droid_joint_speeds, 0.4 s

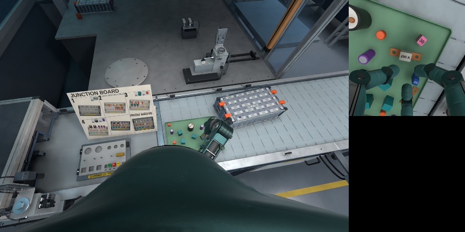R joints 42 4 105 22 -75 147, 386 -220 81, 0 1 -100, -99 14 0, 29, tips 0 -23 153, 20 11 153, -20 12 153. Torso joints 816. Base. Camera 96 -6 843, 50 -4 -87, -8 -100 0

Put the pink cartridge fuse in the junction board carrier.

[0.20, 0.18, -0.23, -0.08, 0.09, 0.12, 0.80, 0.000, 0.000, 0.000, 0.000, 0.000, 0.000, 0.000, 0.000, 0.000, 0.000, 0.000, 0.000, 0.000]
